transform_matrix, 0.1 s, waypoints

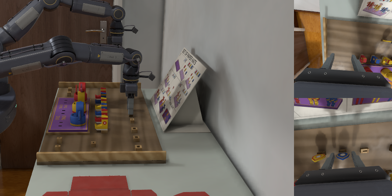R 659 4 43, 0 0 -100, 0 -100 0, 55. L 612 324 184, 0 0 -100, 0 -100 0, 55. Base. Camera 515 -1694 631, 12 95 -30, 99 -11 4
right matrix: 1.000 0.000 0.002 0.659 0.000 -1.000 -0.002 0.004 0.002 0.002 -1.000 0.043; gripper: 0.055
left matrix: 1.000 0.001 0.000 0.612 0.001 -1.000 -0.001 0.324 0.000 0.001 -1.000 0.184; gripper: 0.055
base: 0.000 0.000 0.000

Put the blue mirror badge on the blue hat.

right matrix: 1.000 0.000 0.002 0.659 0.000 -1.000 -0.002 0.004 0.002 0.002 -1.000 0.044; gripper: 0.038
left matrix: 1.000 0.011 -0.002 0.611 0.011 -1.000 -0.010 0.324 -0.002 0.010 -1.000 0.183
base: 0.000 -0.001 -0.001
